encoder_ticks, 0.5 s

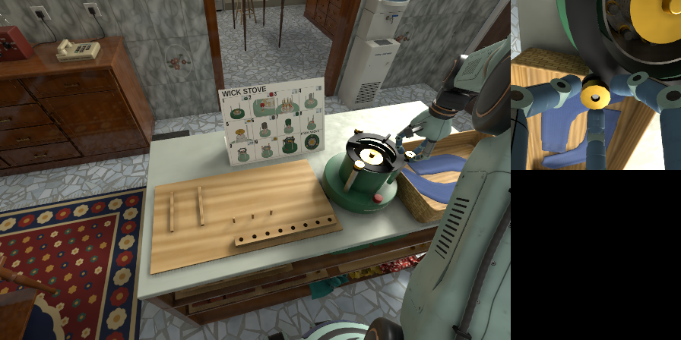R joints 41 33 79 5 63 -26, 427 -380 1030, 0 -1 -100, 95 -30 0, 31, tips 0 -23 147, 21 11 146, -20 12 147. Torso joints 287. Base. Head -12 50. Camera 47 194 1534, 63 -13 -77, -21 -98 0
2519,2421,2945,2100,2762,1754,31,0,-23,147,21,11,146,-20,12,147,287,0,0,2048,1910,2616

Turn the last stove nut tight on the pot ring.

2520,2419,2948,2103,2759,1332,21,0,-18,147,16,9,146,-16,9,146,287,0,0,2048,1910,2616
